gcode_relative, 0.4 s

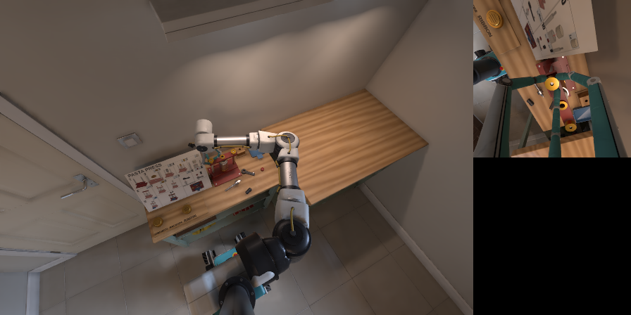R 581 -131 231, 0 0 -100, 61 -79 0, 27, tips 0 -20 199, 18 5 199, -10 20 198. Camera 40 -34 1211, 44 -21 -87, -44 -90 0

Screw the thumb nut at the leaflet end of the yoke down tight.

G91 G1 X-0.1 Y-0.5 Z0.2 A0.0 B0.0 C0.0 S42.6
M100 (thumb) 0.0 -10.9 1.1
M100 (index) 9.5 9.4 0.8
M100 (middle) -9.1 -2.7 1.1
